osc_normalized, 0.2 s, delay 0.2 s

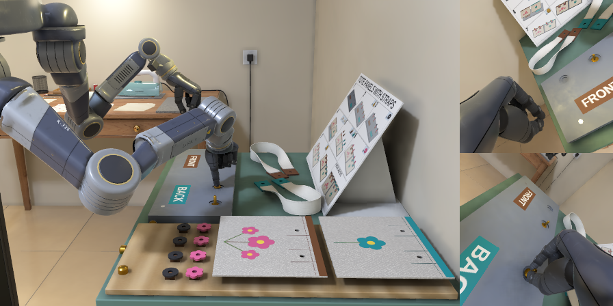R 478 122 38, 2 9 -100, 0 100 9, 0, tips 15 38 124, 16 54 126, 6 45 63, -10 43 56, -22 42 51. L 372 442 128, 0 0 -100, -100 0 0, 0, tips 12 -39 123, 19 -48 125, 7 -44 68, -10 -42 61, -22 -40 55. Base. Camera 567 -1020 473, -5 95 -30, 100 4 -1

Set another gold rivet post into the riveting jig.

[0.020, 0.001, 0.000, 0.000, 0.000, 0.000, 1.00, 0.000, 0.000, 0.000, -0.002, 0.008, 0.003, 0.000, 0.000, 0.000, 0.000, 0.000, 0.000, 0.000, 0.000, 0.000, 0.000, 0.000, 0.000, 0.000, 0.000, 0.000, 1.00, 0.000, 0.000, 0.000, 0.000, 0.000, 0.000, 0.000, 0.000, 0.000, 0.000, 0.000, 0.000, 0.000, 0.000, 0.000, 0.000, 0.000, 0.000]
